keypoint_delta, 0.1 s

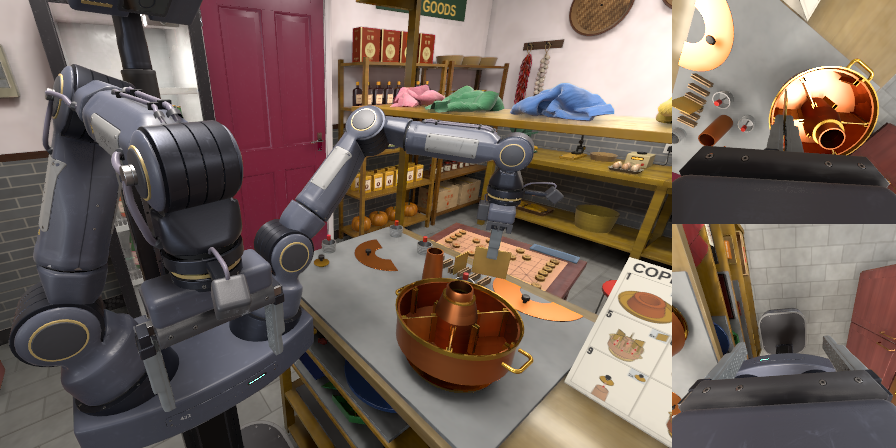R -123 286 269, 0 100 0, -79 0 -61, 110. L 347 351 647, 0 100 1, -44 0 -90, 2. Base. Camera 1458, 0 40 92, 100 1 0

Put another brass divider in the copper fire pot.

R500500500500500499500500499 L492488448499500504500500493 B500500500
